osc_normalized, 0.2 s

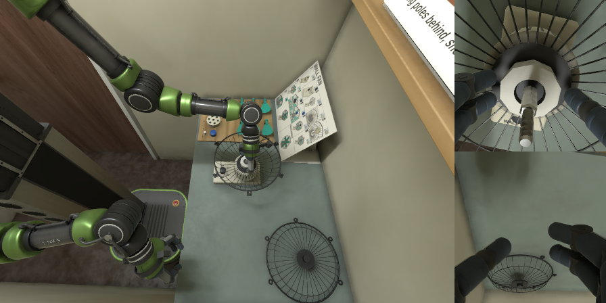R 374 -239 207, 34 7 -94, -21 98 -1, 34, tips 0 -26 146, 12 25 146, -12 25 147. L 594 124 134, -2 4 -100, 14 -99 -4, 62, tips 0 41 145, 12 -38 147, -12 -39 147. Base. Camera 521 -272 877, -1 51 -86, 100 3 0

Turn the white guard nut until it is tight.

[0.000, 0.000, 0.000, 0.000, 0.000, 0.000, 0.46, 0.000, 0.000, 0.000, 0.000, 0.000, 0.000, 0.000, 0.000, 0.000, 0.002, 0.000, 0.000, -0.005, 0.005, 0.623, 0.01, 0.000, 0.000, 0.000, 0.000, 0.000, 0.000, 0.000, 0.000, 0.000, 0.000, 0.000, 0.000]
